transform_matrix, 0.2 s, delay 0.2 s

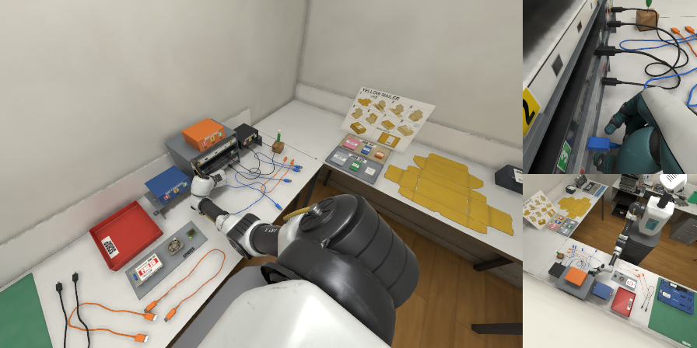R 609 -357 57, 62 -7 -78, -19 -98 -7, 14, tips 15 27 125, 15 67 126, 7 45 65, -10 42 58, -22 41 52. Base. Head -50 48. Camera 43 -64 748, 43 -51 -75, -77 -64 0
matrix: 0.758 -0.191 0.623 0.609 -0.189 -0.979 -0.069 -0.357 0.624 -0.065 -0.779 0.057; gripper: 0.014; thumb: 0.015 0.027 0.125; index: 0.015 0.067 0.126; middle: 0.007 0.045 0.065; ring: -0.010 0.042 0.058; little: -0.022 0.041 0.052
base: 0.000 0.000 0.000
head: -0.871 0.838

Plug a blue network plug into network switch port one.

matrix: 0.766 -0.129 0.630 0.583 -0.146 -0.989 -0.024 -0.355 0.626 -0.074 -0.776 0.083; gripper: 0.016; thumb: 0.015 0.024 0.125; index: 0.015 0.069 0.125; middle: 0.006 0.043 0.072; ring: -0.010 0.041 0.063; little: -0.021 0.040 0.057
head: -0.868 0.839
